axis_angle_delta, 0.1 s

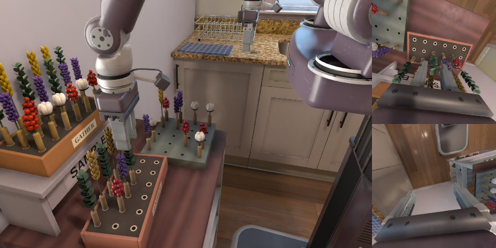R 285 -300 248, 0 0 -100, 0 100 0, 94. L 466 308 185, -1 0 -100, -19 98 0, 34. Base. Camera 196 694 511, 27 -80 -54, -95 -32 -1

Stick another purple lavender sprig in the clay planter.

right position: 0.0 0.0 0.0; rotation: -0.33 -0.94 0.03 0.1
left position: 0.0 0.0 0.0
base: 0.0 0.0 0.0
